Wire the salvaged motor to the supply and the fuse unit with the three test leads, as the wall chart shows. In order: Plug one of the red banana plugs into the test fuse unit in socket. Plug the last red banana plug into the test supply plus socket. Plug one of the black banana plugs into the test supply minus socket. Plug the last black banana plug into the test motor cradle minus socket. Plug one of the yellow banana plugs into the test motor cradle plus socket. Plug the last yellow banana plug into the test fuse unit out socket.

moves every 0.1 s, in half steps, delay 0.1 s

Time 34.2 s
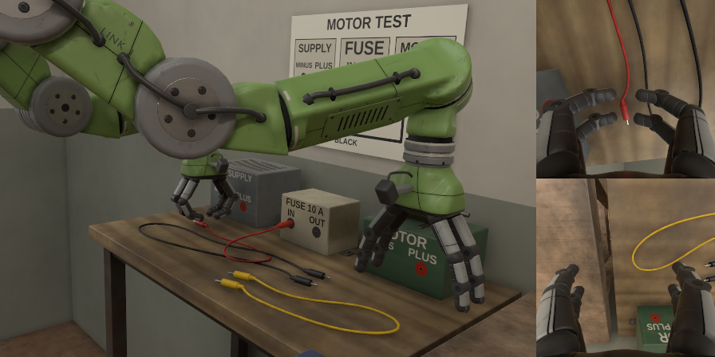C512 R552565407500600500433500574126t518426647i518574647m482574647r482426647e481511380 L472580513503600494415500448023t518520631i518481630m482481631r482519630e415519462

L500518500
L499514498
L499510498
L499508498
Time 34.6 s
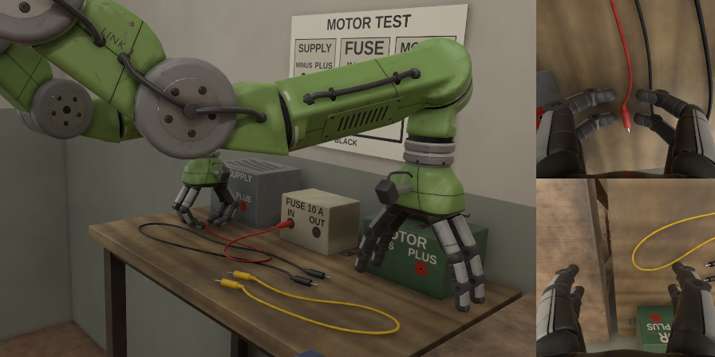C512 R552565407500600500433500574126t518426647i518574647m482574647r482426647e481511380 L472584513503600494416499446023t518520631i518481630m482481631r482519630e415520463

L499506498
L499506498
hold
hold
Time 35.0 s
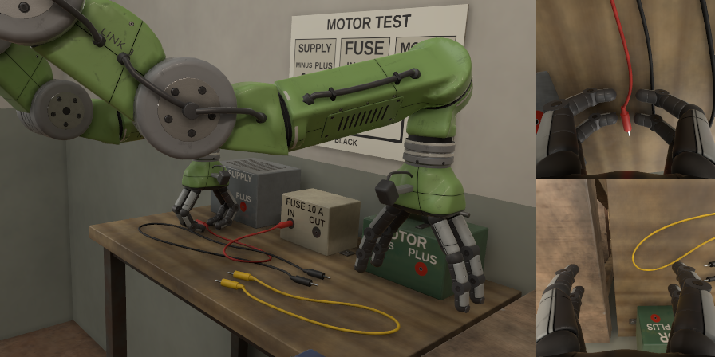C512 R552565407500600500433500574126t518426647i518574647m482574647r482426647e481511380 L472586513503600494415500447023t518520631i518481630m482482630r482519630e415520463

hold
Lt500496500i500505500m500504500r500496500
hold
Lt500496500i500505500m500504500r500496500
Lt500497500i500505500m500504501r500496501
L497500500t500497500i500505500m500504501r500496501
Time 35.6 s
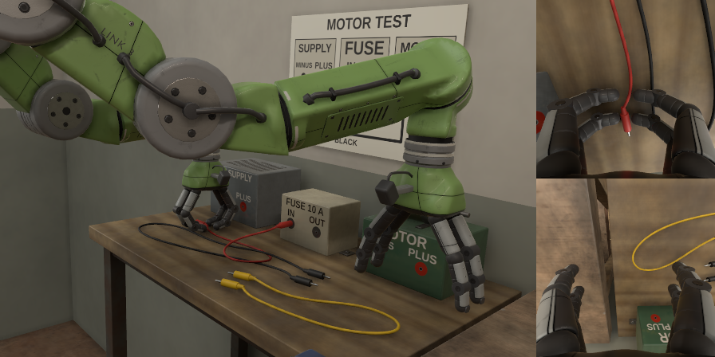C512 R552565407500600500433500574126t518426647i518574647m482574647r482426647e481511380 L472586513503600494415500447015t518516631i518485630m482485630r482516630e415520463

Lt500497500i500505500m500504501r500496501
Lt500496500i500505500m500500501r500500501
Lt500496500i500505500m500499500r500501500
Lt500496500i500505500
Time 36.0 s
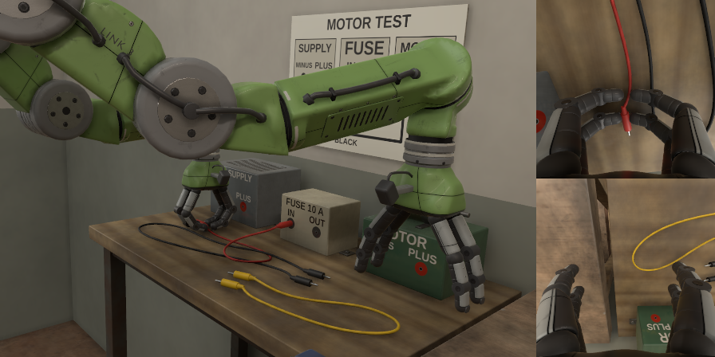C512 R552565407500600500433500574126t518426647i518574647m482574647r482426647e481511380 L472585513503600494415500447006t518512631i518490631m482487631r482513631e415520463

Lt500496500i500505500
Lt500496499i500505500
Lt500495499i500506499
Lt500499499i500503499
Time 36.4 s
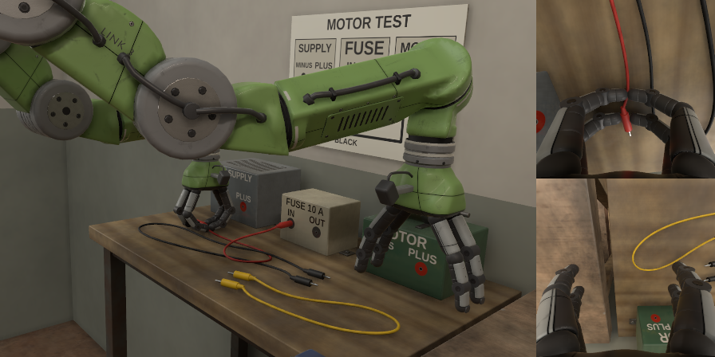C512 R552565407500600500433500574126t518426647i518574647m482574647r482426647e481511380 L472586513503600494415500447000t518509632i518494632m482487630r482514630e415520463

Lt500492494i500512492m500511495r500489495
Lt500485488i500522483m500521487r500479487
Lt500480483i500528475m500527480r500473480
hold
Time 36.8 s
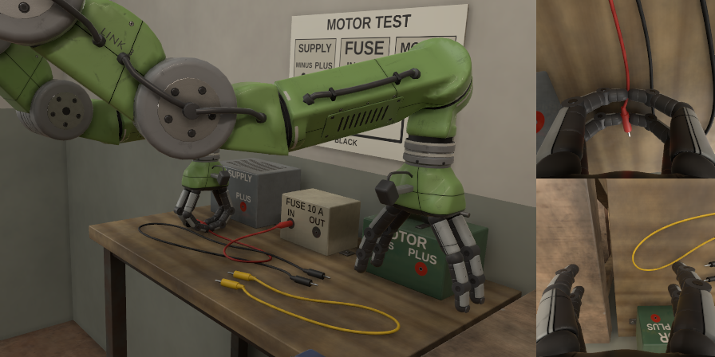C512 R552565407500600500433500574126t518426647i518574647m482574647r482426647e481511380 L472586513503600494415500447000t518509632i518495631m482489629r482511630e415520463

Lt500480484
Lm500525482r500475482
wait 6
Li500510498
Li500513490
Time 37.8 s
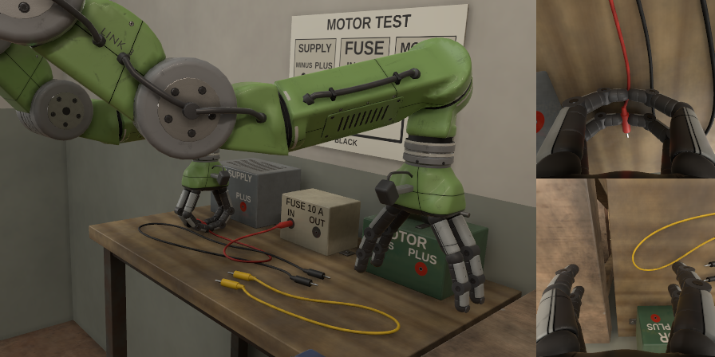C512 R552565407500600500433500574126t518426647i518574647m482574647r482426647e481511380 L472586513503600494415500447000t518509632i518496631m482489629r482510629e415520463

Li500513490
Li500513491
Li500513491
Li500513491
Lt500483484
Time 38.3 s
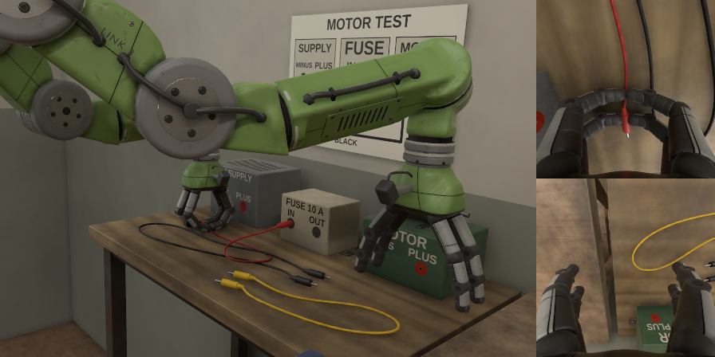C512 R552565407500600500433500574126t518426647i518574647m482574647r482426647e481511380 L472586513503600494415500447000t519505631i518492631m482489629r482510629e415520463

Li500513491
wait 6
L502488496
L504476492500502500500
L502472490502518499500
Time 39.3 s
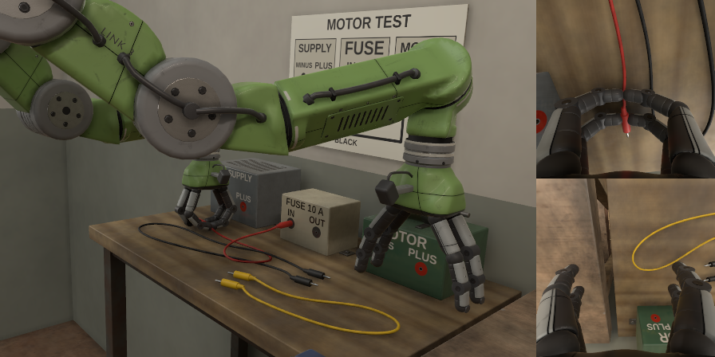C512 R552565407500600500433500574126t518426647i518574647m482574647r482426647e481511380 L472584512503600494415500447000t519503630i518490630m482489629r482510629e415520463

L500472490500538500500
L498472491500558500500
L498474491500572500500
L498478491500580500500
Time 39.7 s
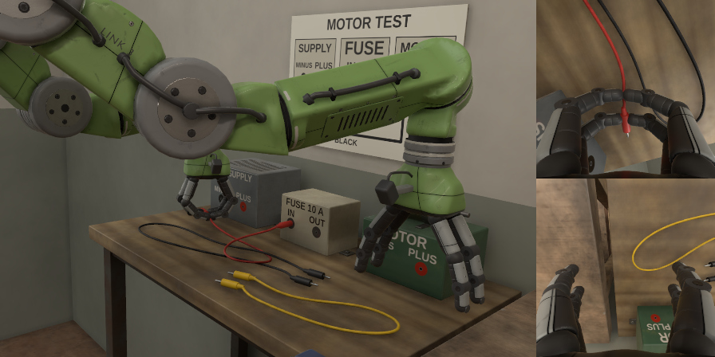C512 R552565407500600500433500574126t518426647i518574647m482574647r482426647e481511380 L473578510501600494402500482000t519503630i518490630m482489629r482510629e415519462

L501478494500582500500
L504482499500584500500
L507488502502584499500
L511496507500578500500
